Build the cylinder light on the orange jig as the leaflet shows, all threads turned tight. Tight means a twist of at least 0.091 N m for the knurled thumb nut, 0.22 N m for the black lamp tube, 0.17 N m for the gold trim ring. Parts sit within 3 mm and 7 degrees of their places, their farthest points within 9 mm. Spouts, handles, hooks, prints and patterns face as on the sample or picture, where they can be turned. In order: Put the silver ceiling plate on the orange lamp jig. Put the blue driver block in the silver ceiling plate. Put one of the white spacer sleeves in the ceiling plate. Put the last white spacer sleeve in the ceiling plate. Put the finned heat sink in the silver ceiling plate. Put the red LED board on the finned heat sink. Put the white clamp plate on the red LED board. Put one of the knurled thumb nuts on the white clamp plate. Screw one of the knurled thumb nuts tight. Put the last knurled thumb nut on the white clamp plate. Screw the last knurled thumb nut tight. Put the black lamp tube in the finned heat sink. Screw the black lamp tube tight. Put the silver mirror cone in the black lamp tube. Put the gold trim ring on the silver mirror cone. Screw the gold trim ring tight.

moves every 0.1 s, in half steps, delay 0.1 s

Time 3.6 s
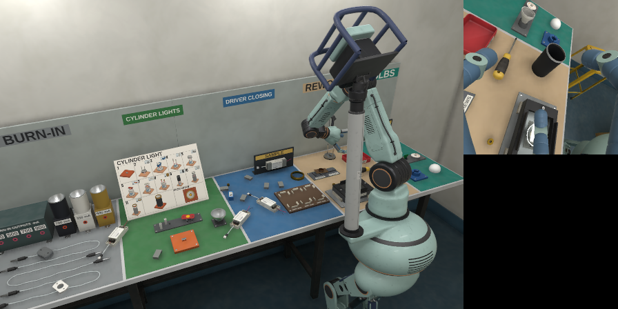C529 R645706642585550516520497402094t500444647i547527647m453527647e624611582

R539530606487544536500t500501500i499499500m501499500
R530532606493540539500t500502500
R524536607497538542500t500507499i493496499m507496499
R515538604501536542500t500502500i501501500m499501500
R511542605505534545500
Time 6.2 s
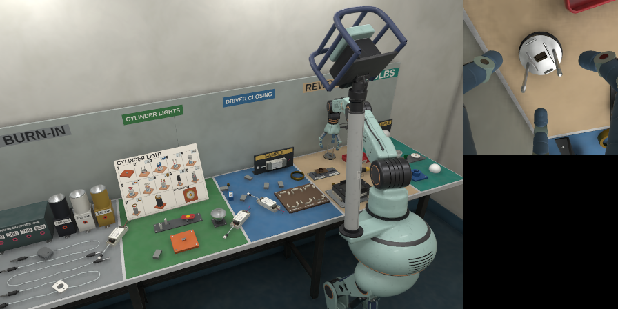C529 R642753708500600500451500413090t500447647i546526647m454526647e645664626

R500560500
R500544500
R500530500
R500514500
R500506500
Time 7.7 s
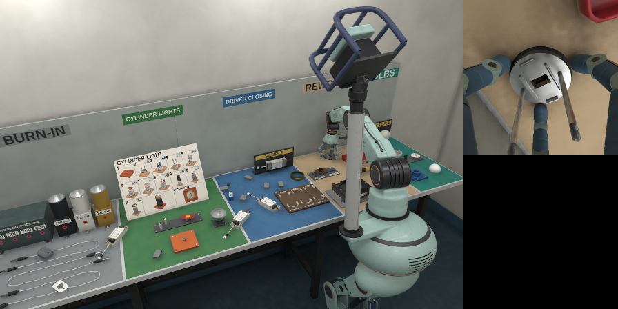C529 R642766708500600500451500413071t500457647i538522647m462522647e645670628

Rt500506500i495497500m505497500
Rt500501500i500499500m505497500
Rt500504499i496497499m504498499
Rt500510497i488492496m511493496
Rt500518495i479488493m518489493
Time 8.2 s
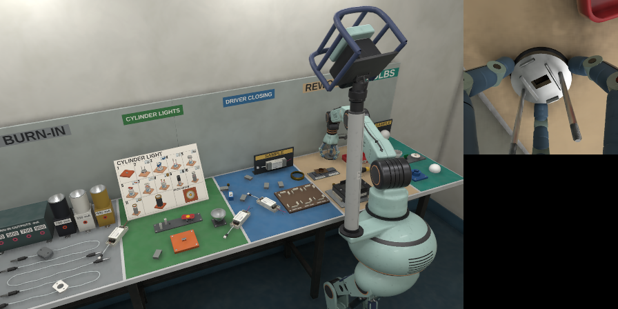C529 R642766708500600500451500413063t500461647i535520647m467520647e645670628

Rt500519494i477487492m521487492
Rm520488493
hold
hold
R500488500
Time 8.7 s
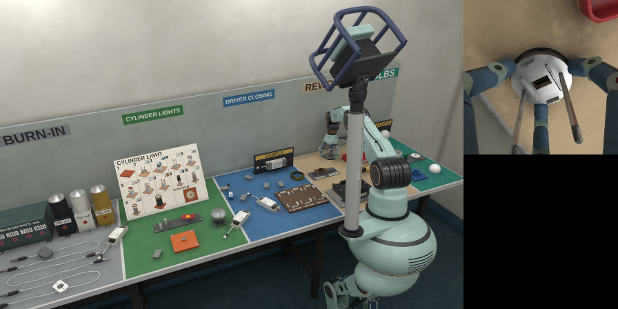C529 R642766708500600500451500413061t500462646i534520646m468519646e645670628

R500476500
R504462494
R505452484
R510440470
R514436457
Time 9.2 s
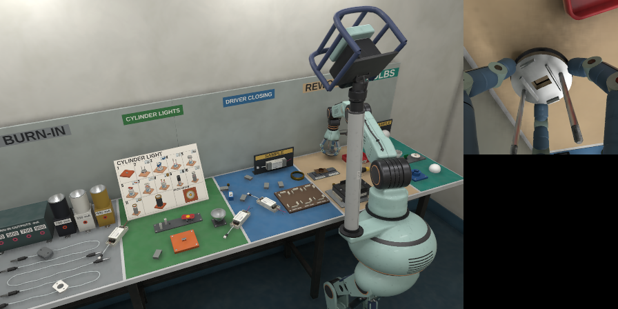C529 R644755705500600500451500413061t500462646i534520646m468519646e646658624

R520436438
R525442422
R529456408
R532476405
R529502416
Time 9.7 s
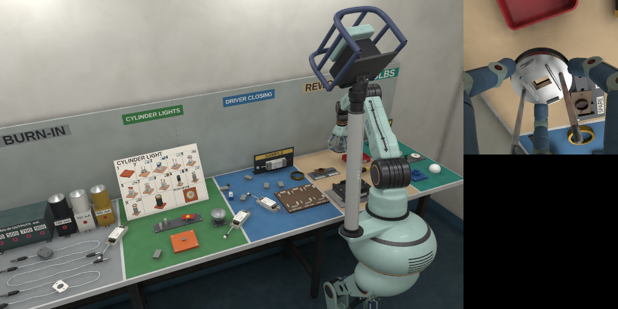C529 R651742684500600501451500413061t500462646i534520646m468519646e648632610

R524520429
R515528454
R506530477
R503520492
hold
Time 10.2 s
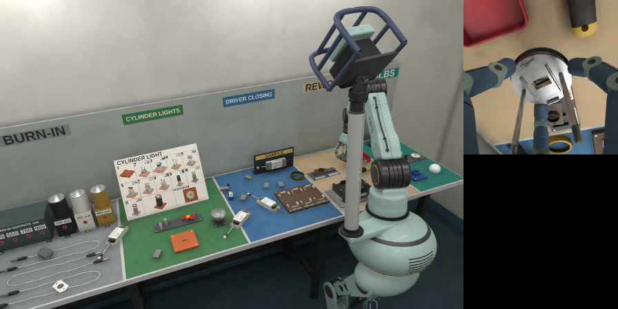C529 R654748673500600500451500413061t500462646i534520646m468519646e649628607

hold
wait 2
B500502500
Rt500517495i479486492m521488493 B500503500
B499505500
B499506500
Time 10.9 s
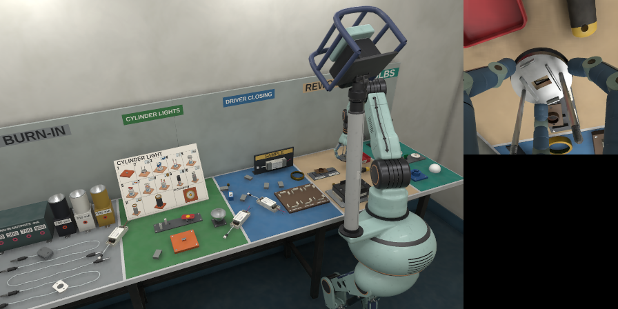C529 R653748672500600500451500413061t500462646i534520646m468519646e648628607

B500508500
B500509500
B499511500
B499512500
B499514500
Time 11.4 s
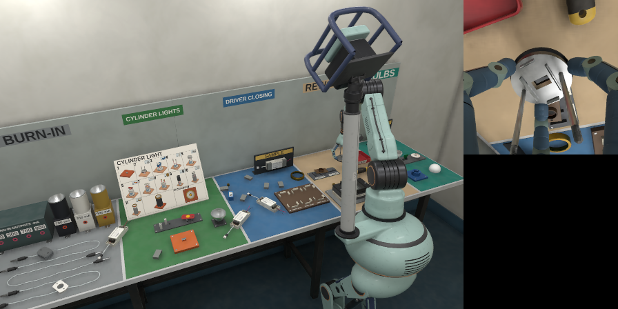C529 R649748671500600500451500413061t500462646i534520646m468520646e643628605

B499515500
B499517500
B499518500
B499520500
B498520500
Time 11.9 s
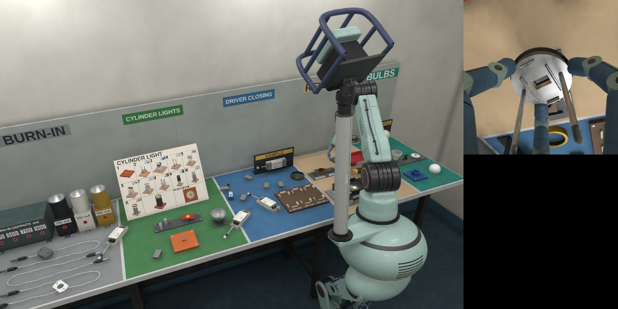C529 R640748667500600500451500413061t500462646i534520646m468520646e635628601

B498522500
B499523500
B499525500
B498526500
B498527500
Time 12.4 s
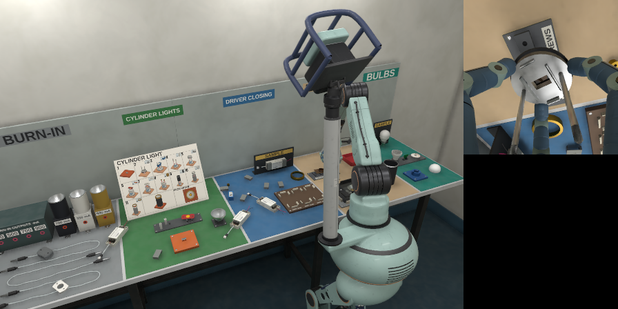C529 R629748662500600500451500413061t500462646i534520646m468520646e623628596

B498528500
B498529500
B498530500
B498532500
B498532500
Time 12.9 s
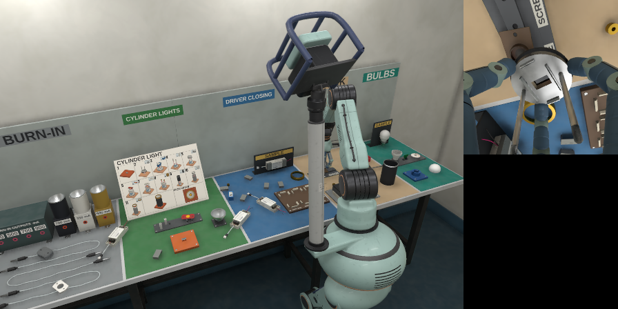C529 R614748656500600500451500413061t500462646i534520646m468520646e607628590

B498533500
B498535500
B497535500
B497536500
B497537500
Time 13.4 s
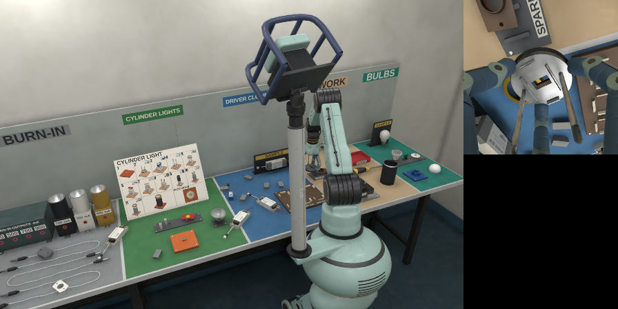C529 R597748649500600500451500413061t500462646i534520646m468520646e590628583

B498537501
B498538501
B498539500
B497540500
B497540500
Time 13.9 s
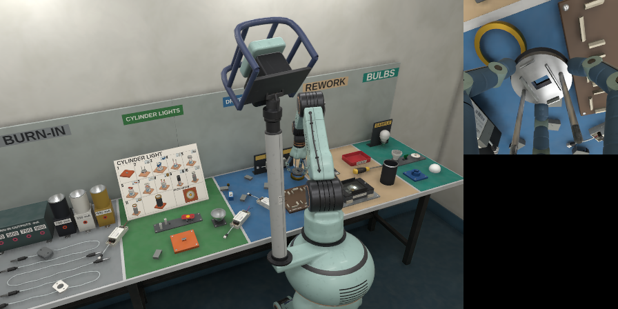C529 R577748641500600500451500413061t500462646i534520646m468520646e570628575

B497539500
B497540500
Ri478487492m520487493 B497540500
B498541500
B498540500
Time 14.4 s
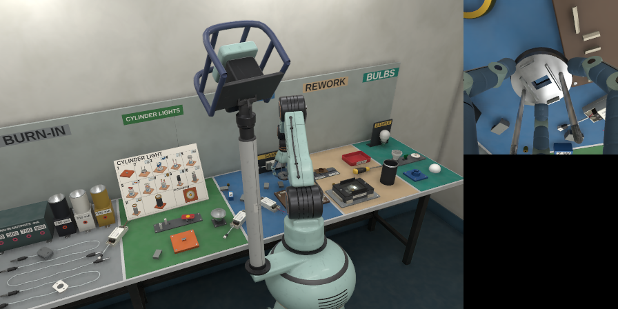C529 R557748632500600500451500413061t500462646i534520646m468519646e550628566

B497541500
B497541500
B497540500
B497540500
B498540500
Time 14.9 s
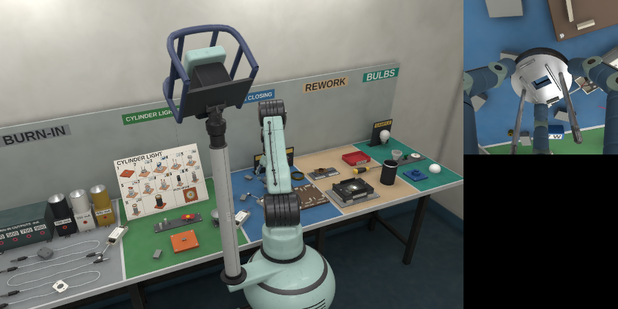C529 R536748624500600500451500413061t500462646i534520646m468519646e529628557

B498540500
B497541500
B497541500
B497539500
B497540500
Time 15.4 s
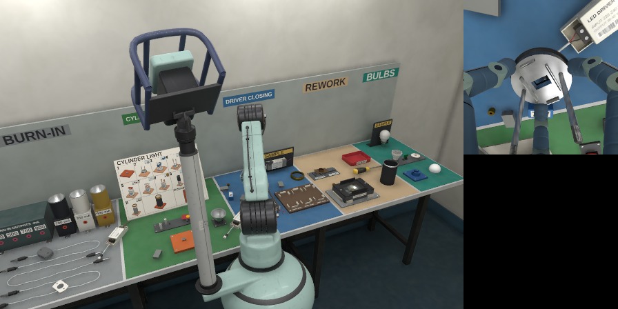C529 R515748615500600500451500413061t500462646i534520646m468519646e509628549

B498539500
B498539500
B497537500
B497536500
B498536500
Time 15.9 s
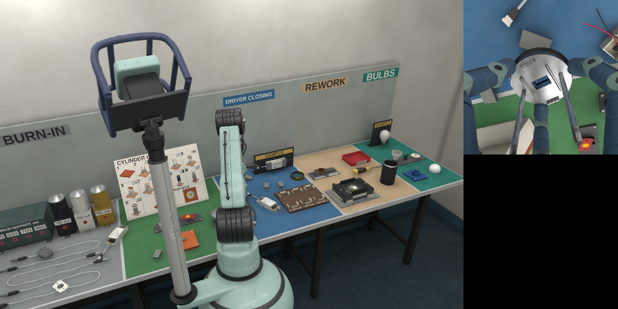C529 R496748607500600500451500413061t500462646i534520646m468519646e490628541

B498536500
B498536500
B498534501
B498532501
B497531500
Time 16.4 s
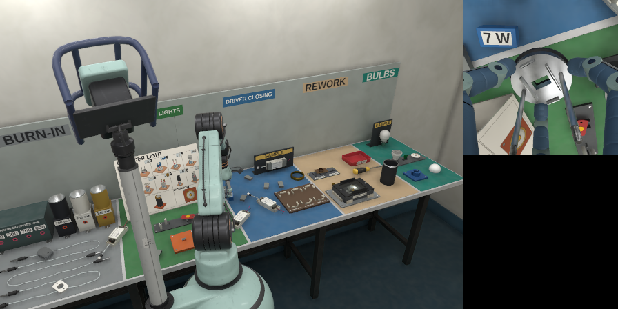C529 R476748599500600500451500413061t500462646i534520646m468519646e472628534

B498530499
B498531500
B498529500
B498528500
B498526500
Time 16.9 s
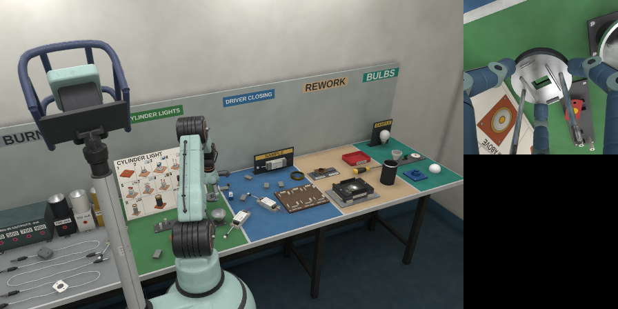C529 R463748594500600500451500413061t500462646i534520646m468519646e457628528

B498525500
B499524500
B499523500
B498521500
B498520500
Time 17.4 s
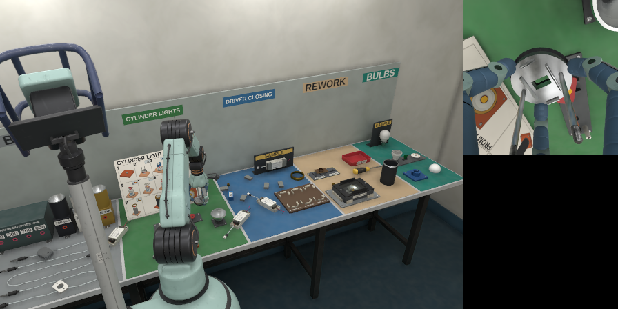C529 R450748589500600500451500413061t500462646i534520646m468519646e445628523

B499519500
B499518500
B499516500
B499514500
B499513500
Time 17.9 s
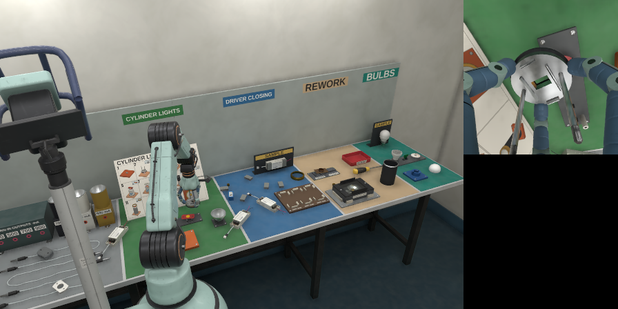C529 R441748585500600500451500413061t500462646i534520646m468519646e436628519

Rt501517495i478485492m520488493 B499511500
B500510500
B500508500
B499507500
B499505500
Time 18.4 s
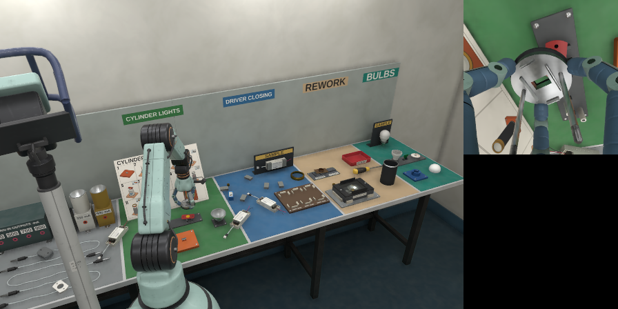C529 R436748583500600500451500413061t500462646i534520646m468519646e432628517

B500504500
hold
hold
hold
hold
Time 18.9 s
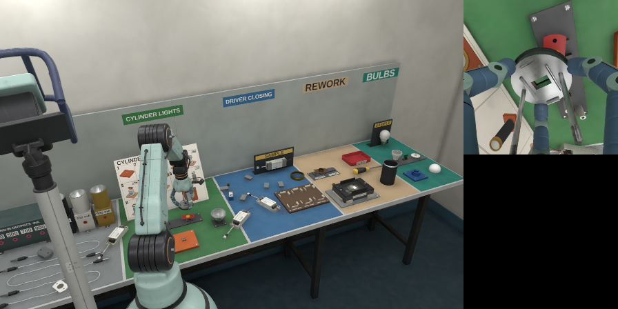C529 R435748582500600500451500413061t500462646i534520646m468519646e431628517

hold
hold
R500490496500510500500
R501480488500524500500
R499478476500554500500
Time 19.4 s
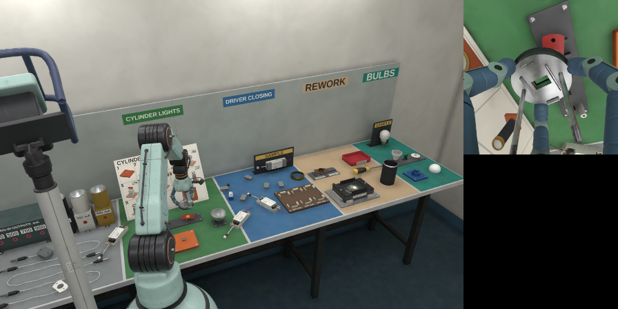C529 R435746581500600500444500417061t500462646i534520646m468519646e431626515

R498482465500582500500
R499488462500600500500
R499492462500608500500
R499496462500610500500
R499498462500608500500
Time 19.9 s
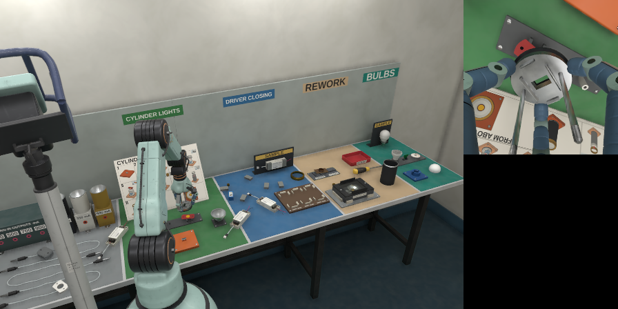C529 R435743572500600500400500493061t500462646i534520646m468519646e430619509

R499500462500608500500
R500500464500610500500
R497502463498610501500
R497504463498608501500
R499504462500608500500
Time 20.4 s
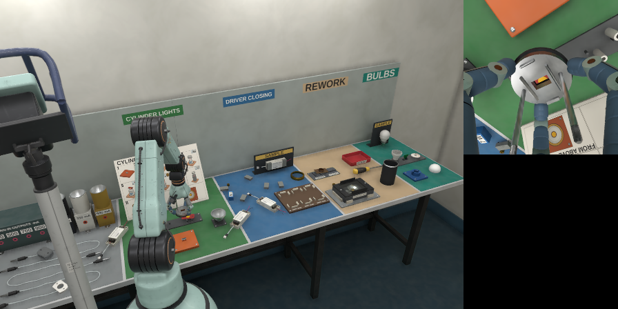C529 R434744562500600500442500581061t500462646i534520646m468519646e430615504

R500506464500610500500
R500506464500608500500
R498508465500606500500
R498510465500608500500
R499510467500608500500
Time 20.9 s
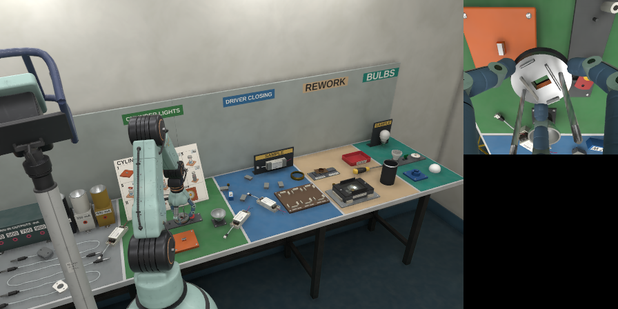C529 R434746551500600500548500588061t500462646i534520646m468519646e429613500

R500510464500608500500t501517495i478487492m519488493
R500514464500610500500
R499516467500606500500
R498518470500608500500
R499520471500608500500t501517495i477486491
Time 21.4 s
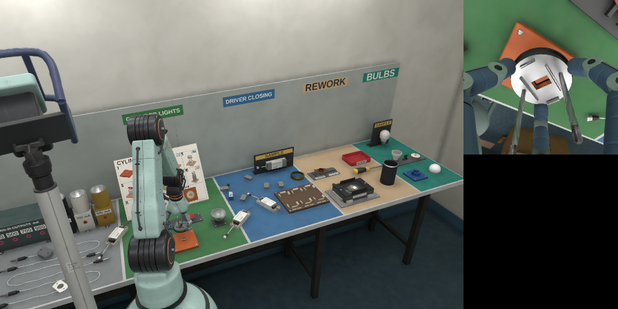C529 R434750543500600500599500514061t500462646i534520646m468519646e429612499

R498524474500608500500
R499528480500602500500
R498526487500590500500t501517495i479486492
R499516494500554500500
hold
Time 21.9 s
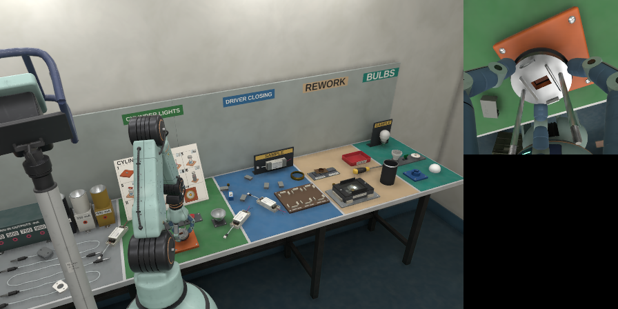C529 R433756538500600500577500436061t500462646i533520646m467519646e429614502

R500500500500502500500
hold
R503500501
R506502499500502500500
R511506499
R513508498
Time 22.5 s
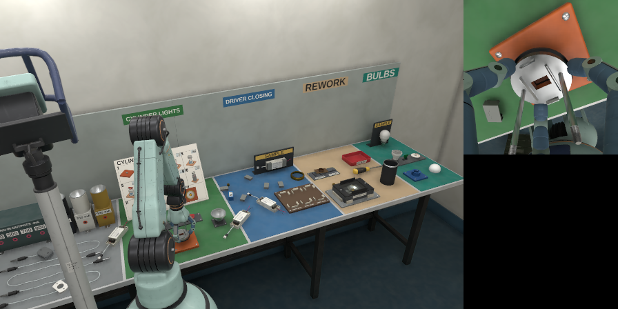C529 R435757538500600500576500435061t500462646i533520646m467519646e430614503

R511506499
hold
hold
R500500500
R500500500500502500500t501517495m519489493
hold
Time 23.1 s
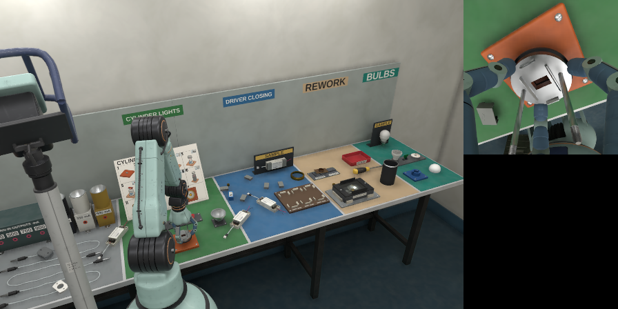C529 R436758538500600500575500434061t500462646i533520646m467519646e431615504

hold
R500502500
R501504502
R501506502
R500508500
R499510498
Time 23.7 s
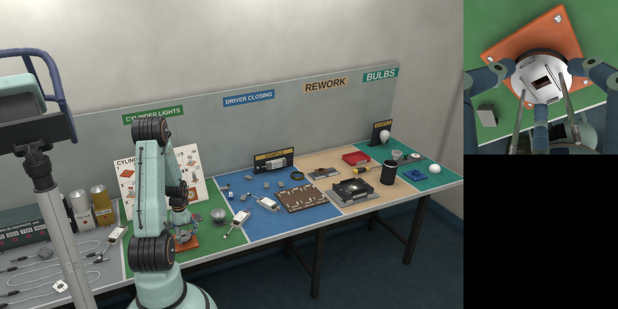C529 R436759538500600500575500434061t500462646i533520646m467519646e431616505

R500508500
R500506500
hold
hold
R500496500
R500488500
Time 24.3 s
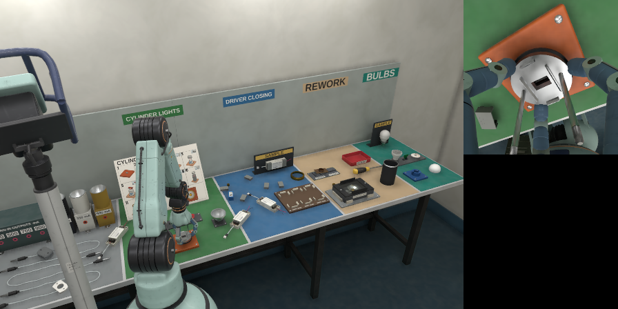C529 R436760538500600500575500434061t500462646i534520646m467519646e431616505

R500488500
R499494498
hold
Rt501517495m519490494
hold
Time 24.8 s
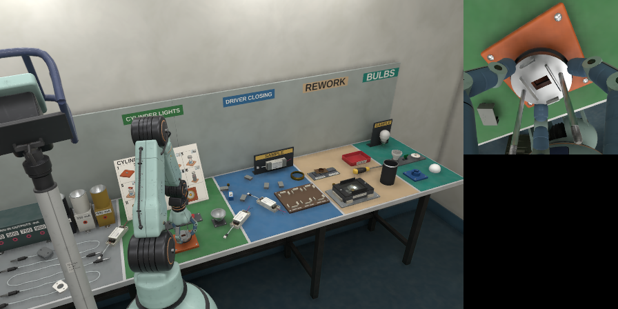C529 R436758538500600500575500434061t500462646i534520646m468519646e431615504

R500502500
R500504500502498499500
R499506503
R500508500500500500500
R500510500
R500510500
